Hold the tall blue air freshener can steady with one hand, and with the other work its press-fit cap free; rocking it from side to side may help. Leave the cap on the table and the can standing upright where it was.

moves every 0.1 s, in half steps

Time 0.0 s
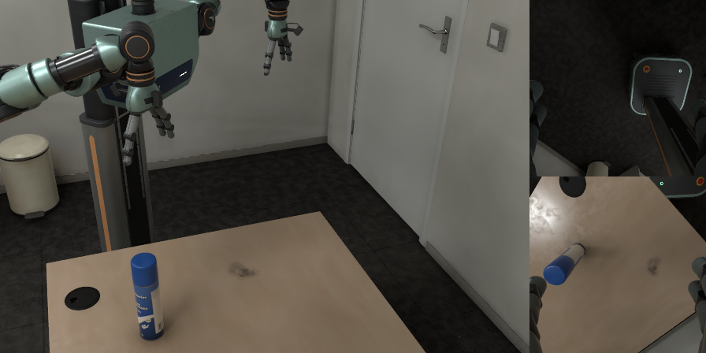C531 R435654543500600500543500590126t500425646i512574647m488574647e361623536 L509666709500600500456500410126t500575645i512426647m488426647e475593780

R498498501t500501500i500499500m500499500 L499498502t500499500i500501500m500501500
R499498496502500499500t500509500i500491500m500491500 L498500501498498501500t500491500i500509500m500509500
R503498489504498499500t500512500i500488500m500488500 L497504497496496501500t500488500i500512500m500512500
R510496470512494497500t500511500i500489500m500489500 L499508490491492505500t500489500i500511500m500511500
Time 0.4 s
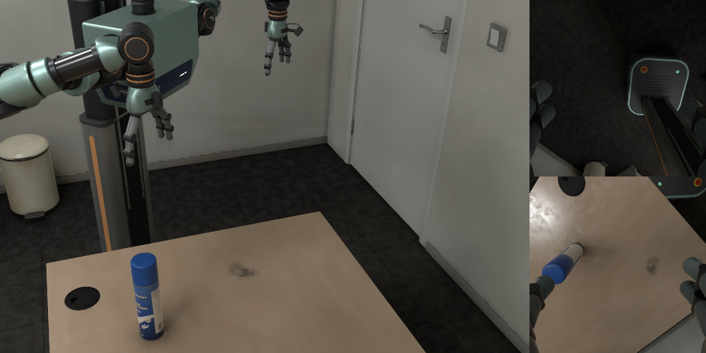C531 R436654542500600502542498591112t500435646i512564647m488564647e361622536 L509667709499600498458498409113t500566646i512436647m488436647e475596780

R519494447517492495500t500508499i500490499m500490499 L502512485486486510500t500491500i500511500m500511500
R527494424518486489500t500507500i500490500m500490500 L504518478481480514500t500493500i500511500m500511500
R535494407517482485500t500506500i500496500m500496500 L507524473477478515500t500494500i500504500m500504500
R534498397516480481500t500506500i500495500m500495500 L509526466475476515500t500494500i500504500m500504500
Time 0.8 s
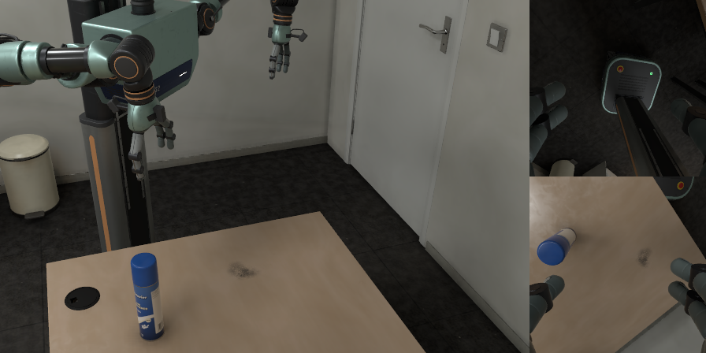C531 R441653528505599515534484593096t500442646i512555647m488555647e362606540 L510670704492599486470484406095t500558646i512446647m488446647e482613785

R528504397513478478500t500499501 L513524465475476515500t500502500i500503500m500503500e534624503
R517516402511476474500t500511501i500487500m500487500 L515524463478476517500t500490501i500513500m500513500e532646489
R505524412511478474500t500502500i500499500m500499500 L515522458480478516500t500498500i500502500m500502500e531660477
R493532421511478472500t500504499i500497500m500497500 L519524455480478516500t500494500i500503500m500503500e526652460
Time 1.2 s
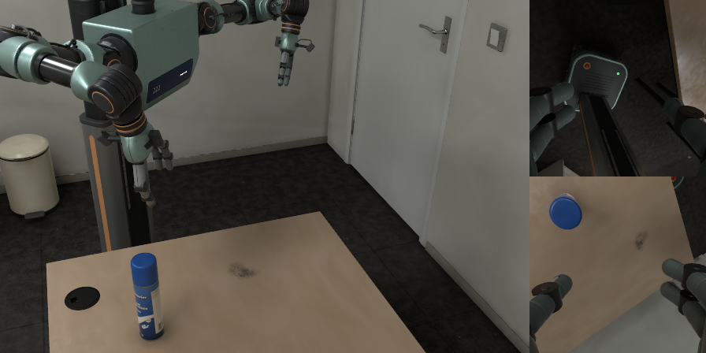C531 R446657506520594528513469594082t500449647i512548647m488548647e371600539 L514676694484592465491463407082t500552647i512452647m488452647e489643783

R481540433510480470500t500498499i500505500m500505500 L525526454480478516500t500502499i500495500m500495500e521640447
R471546442512482470500 L530526450478478518500
R462550446512484468500 L535524445478476518500
R458552453507486467500 L537524440481476520500
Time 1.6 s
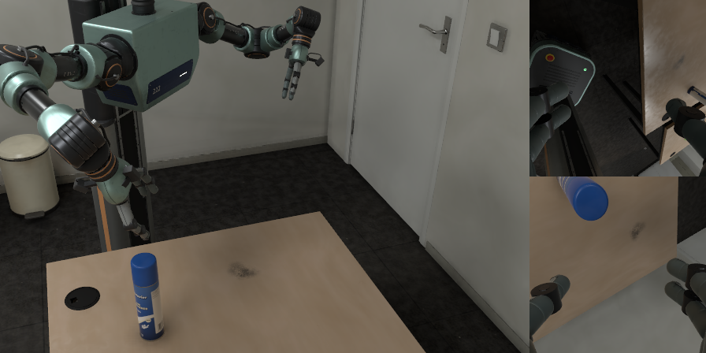C531 R440667494536584540493460591087t500447646i512552647m488552647e373609535 L521681683479583448512450414088t500553646i512448647m488448647e492670770

R450556462507490465500 L540526435481476522500
R446560469507492465500 L544526428484476523500
R446562478505494465500 L547526423486476523500
R446564484501496465500 L547524416486476525500
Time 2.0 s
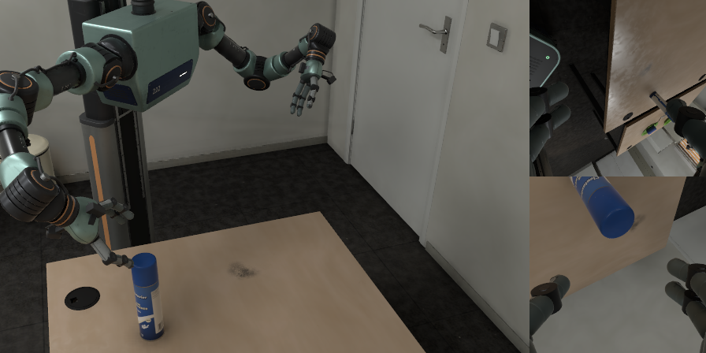C531 R430679487554571546477460589088t500447646i512552647m488552647e369623533 L531687666475572435535445425088t500553646i512448647m488448647e494689747

R445566490500498463500e474572503 L546522412489478528500
R447566496498498463500e477564506 L543518407493480527500
R449570502496502464500 L539518402495482528500
R457572508494504464500 L537514401497482528500
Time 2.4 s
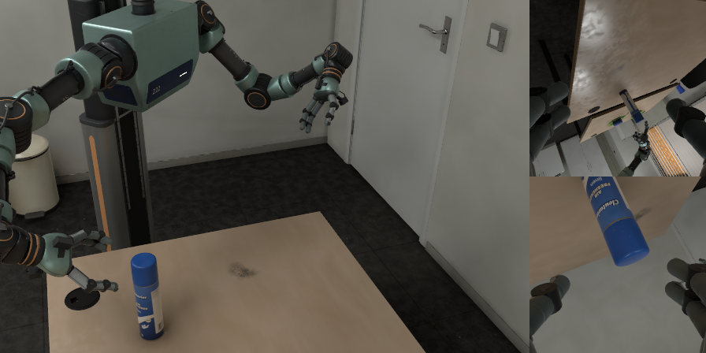C531 R420694486571554545468469589088t500447646i512552647m488552647e364638535 L540691646470563428557451434088t500553646i512448647m488448647e496695721

R463574515492506465500 L531510400501484527500
R470576521490506465500 L526508397506486528500
R478580525488508466500 L519504395507488527500
R491580527488510466500 L512500393509488526500
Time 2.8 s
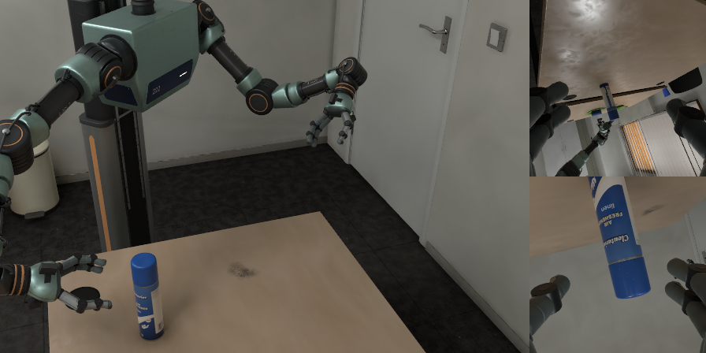C531 R415710489585537537466483593088t500447646i512552647m488552647e359654539 L544693624464559428571467438088t500553646i512448647m488448647e499691699

R500580531487512468500 L506498395513488525500
R510574530488512472500 L500496394517488524500
R514560527490510478500 L495494398520490521500
R517544522491508484500 L489494408519490517500
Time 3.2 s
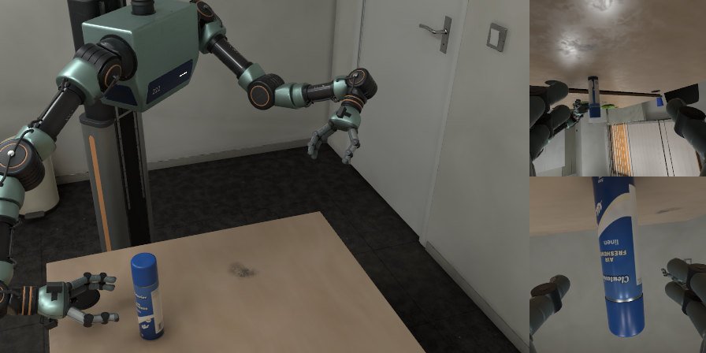C531 R417724494593523528472497596088t500447646i512552647m488552647e359669546 L544692601458561433579488440088t500553646i512448647m488448647e501679681

R513528517493506489500 L486492425518490514500
R507514511 L485494446515492510500
R504502505 L489494468510496508500
L494496485505498503500
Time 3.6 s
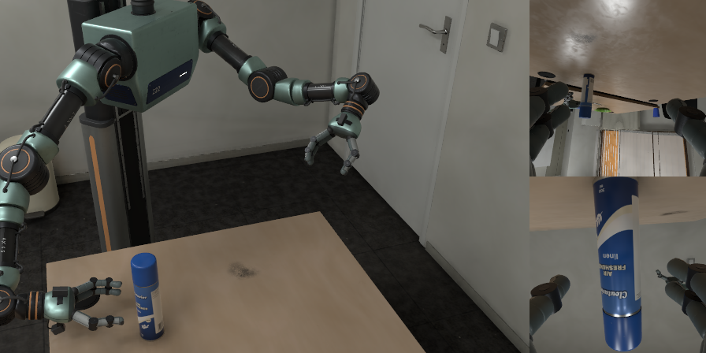C531 R419728495595520526474500596088t500447646i512552647m488552647e360673548 L542692591456564437582499443088t500553646i512448647m488448647e502669672

R499496504500500500500 L498496499502498499500
L499498502
L499498502500500500500
hold
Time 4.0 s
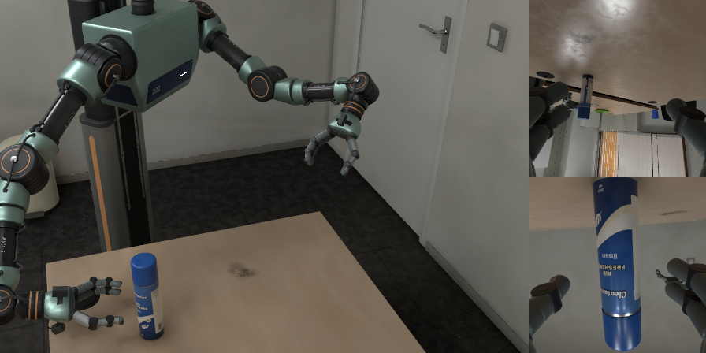C531 R419728495595520526474500597088t500447646i512552647m488552647e360673548 L542692590457565437582500443088t500553646i512448647m488448647e502668672

hold
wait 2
R500494506 L498496507
R500492506 L498494507
hold
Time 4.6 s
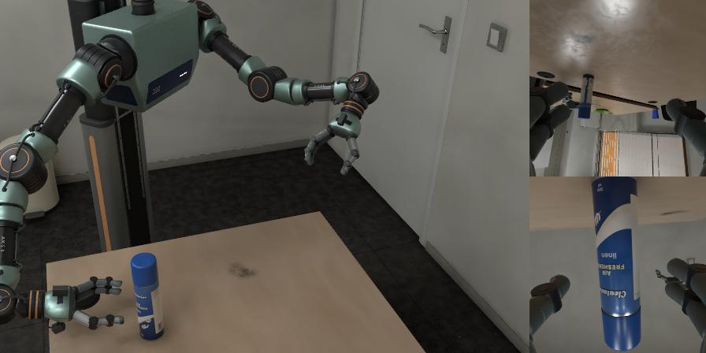C531 R419727496595520526474500597088t500447646i512552647m488552647e359672548 L541691591457565437582500443088t500553646i512448647m488448647e502668672

hold
hold
R510498508t500507500i500496500m500496500
R522500513
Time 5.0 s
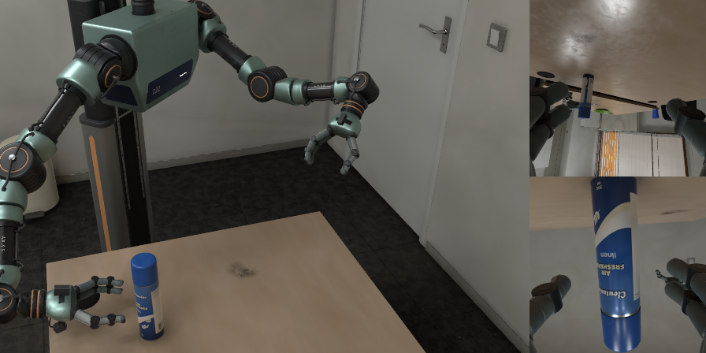C531 R420727496595520526474500596083t500450646i512551647m488551647e359672548 L541691591456564437582500443088t500553646i512448647m488448647e502668672

R541500520i500496500m500496500
R552502523t500502500i500496500m500496500
R554504522i500496500m500496500
R547504518i500496500m500496500
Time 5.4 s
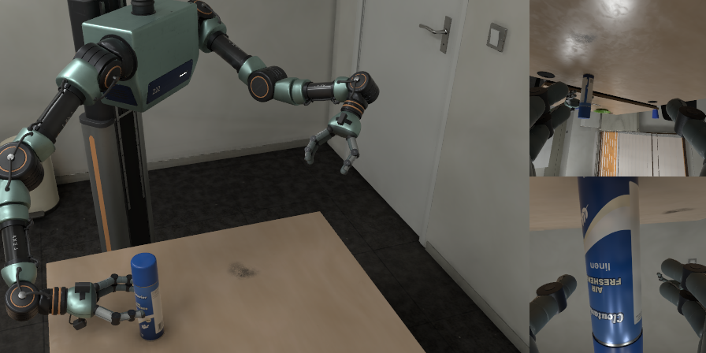C531 R429728500595520526474500596076t500453646i512547647m488547647e357672549 L541691591457564437582500443088t500553646i512448647m488448647e502668672

R533502514t500501500i500495500m500495500
R519500509t500502500i500495500m500495500
R507500504t500503500i500495500m500495500
Rt500503500i500495500m500495500
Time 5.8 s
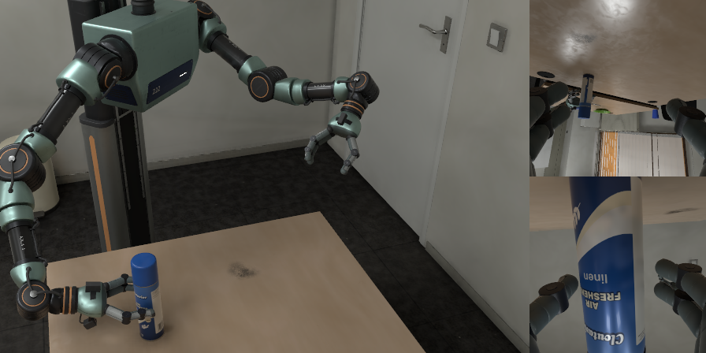C531 R435729501595520526474500597068t500455646i512541647m488541647e358673549 L541691591457564437582500443088t500553646i512448647m488448647e502668672

Rt500504500i500495500m500495500
Rt500504500i500495500m500495500
Rt500504500i500495500m500495500
Rt500505500i500495500m500495500
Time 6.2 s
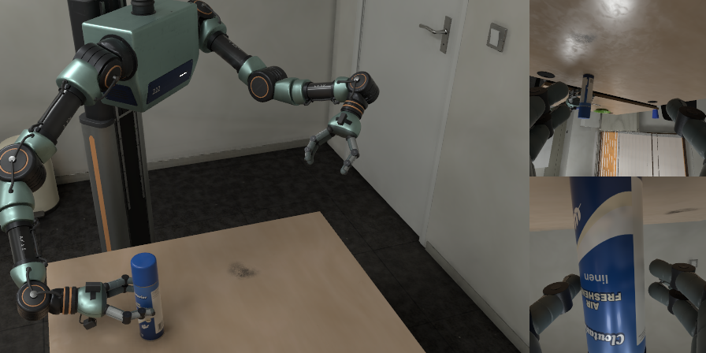C531 R435729501595520526474500597059t500459646i512535647m488535647e358674549 L541691591456564437582500443088t500553646i512448647m488448647e502668672

Rt500501500i500495500m500495500
Rt500499500i500495500m500495500
Ri500495500m500495500
Ri500494500m500494500
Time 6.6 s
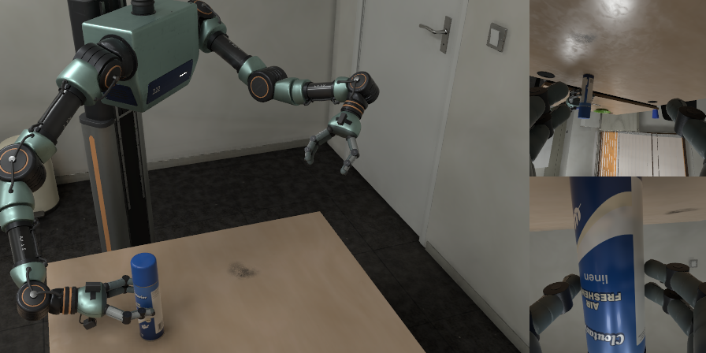C531 R435729501595520526474500596055t500459646i512531647m488530647e358673549 L541691591456564437582500443088t500553646i512448647m488448647e502668672

Ri500499500m500494500
Rt500513498i500492498m500492498
R501494502t500527494i500484495m500485495
R501486502t500536489i500476492m500477492
R504474507498500499500i500476492m500476492
